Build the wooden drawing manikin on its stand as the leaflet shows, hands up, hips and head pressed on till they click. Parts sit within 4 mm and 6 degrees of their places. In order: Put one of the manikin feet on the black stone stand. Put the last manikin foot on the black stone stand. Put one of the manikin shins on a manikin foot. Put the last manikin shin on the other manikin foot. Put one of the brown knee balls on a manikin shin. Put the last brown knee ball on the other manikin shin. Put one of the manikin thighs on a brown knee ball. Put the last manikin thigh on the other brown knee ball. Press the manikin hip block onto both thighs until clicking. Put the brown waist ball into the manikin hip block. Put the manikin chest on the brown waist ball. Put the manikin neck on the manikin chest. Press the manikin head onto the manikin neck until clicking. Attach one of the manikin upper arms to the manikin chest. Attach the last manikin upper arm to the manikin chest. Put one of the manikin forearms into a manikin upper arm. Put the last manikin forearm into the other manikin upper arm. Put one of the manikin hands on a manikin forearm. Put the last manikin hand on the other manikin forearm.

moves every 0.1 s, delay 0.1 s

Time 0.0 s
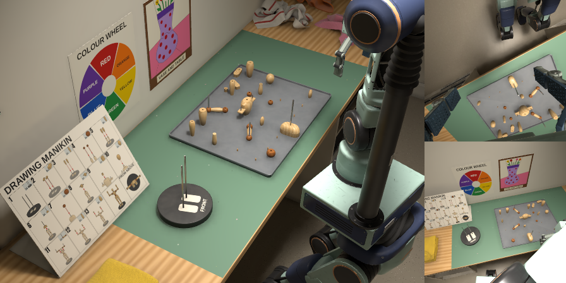C541 R608748628500600500430500429138e606651544

hold
R496503504
R489508511501501501500
R482513520
R477517527502501501500
R471521532503502503500
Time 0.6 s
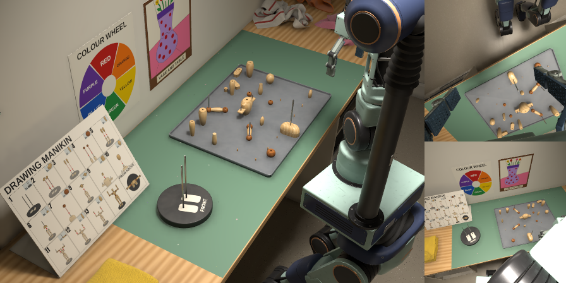C541 R602752634499600501429500429138e605651550

R466525536503503503460
R464526540504503504460
R463526540505503504460
R464526540506504504460
R463527541506504505460
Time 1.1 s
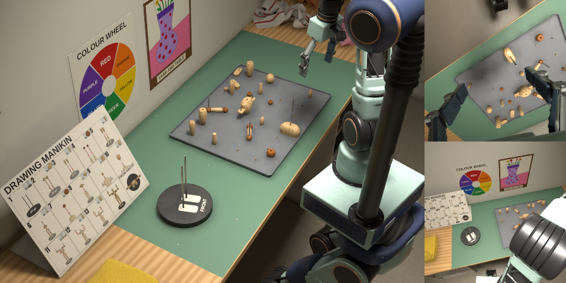C541 R583766654494600507425500433106e598655570

R464526541506504505460
R464526541507504505460
R463526540507504505467
R463526541507505504500
R463526541507505504500
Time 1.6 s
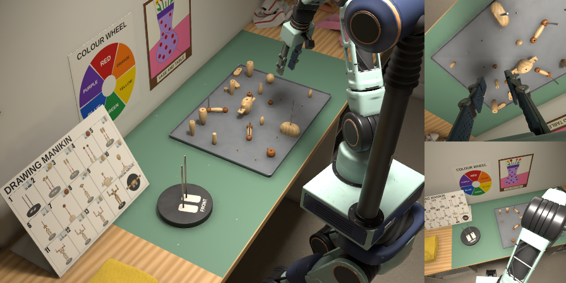C541 R562780676486598517420499439037e589665590

R463526541507504505500
R464526541507504505500
R463526541507504504500
R463526541507504503500
R464526541506504503500
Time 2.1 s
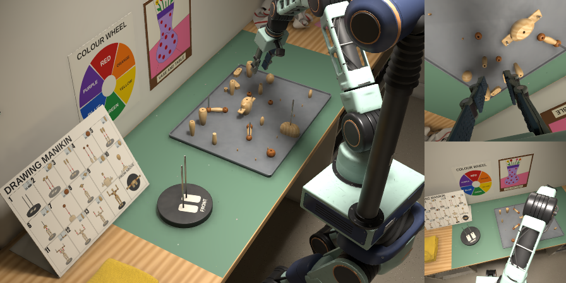C541 R542795698481594528416500446037e578680606

R466525539506503503500
R469523535505503503500
R475521529504502503500
R481521523504502502500
R488520515
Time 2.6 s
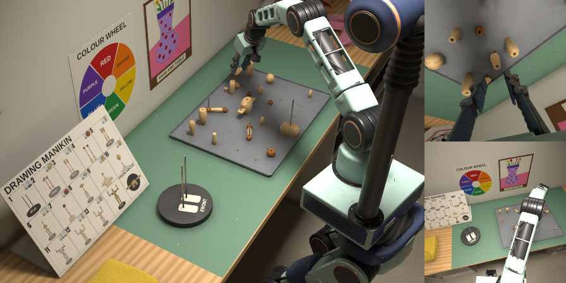C541 R525808716479591535413499450037e568702617

R494518507
R499512503502500501500
hold
R500500500
hold
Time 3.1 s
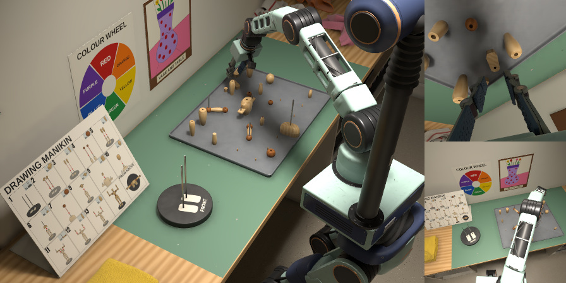C541 R522815719478590538413500451037e565710620

hold
R499505500
R498512501500501500500
R497517501
R498517501500501500500
R499515500
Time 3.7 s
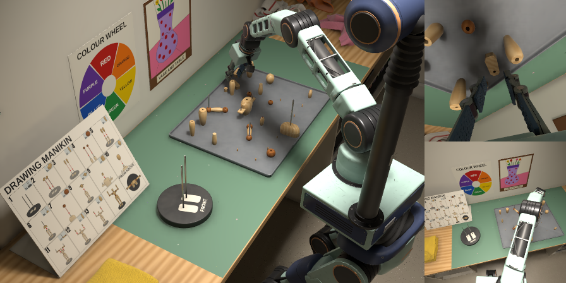C541 R521819719479590538413500452037e564713621

R500511500
R500507499
hold
R500500500
R500500500500500500463
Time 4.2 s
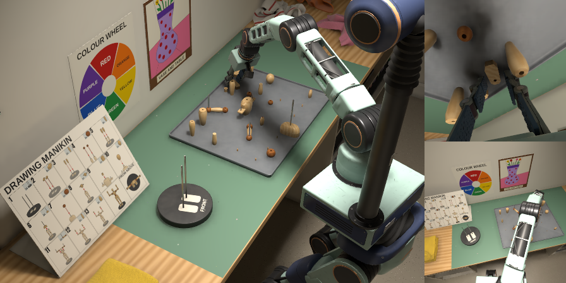C541 R521825719479590538412500452037e564717622

hold
hold
hold
hold
hold
